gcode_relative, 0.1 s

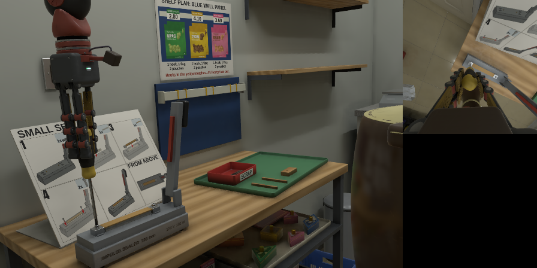R 443 541 244, -1 -1 -100, 78 -62 0, 32. Camera -318 636 380, 90 -41 -17, -42 -90 -5

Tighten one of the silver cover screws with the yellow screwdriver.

G91 G1 X-0.6 Y-0.2 Z-0.1 A0.0 B0.0 C11.9 S22.5
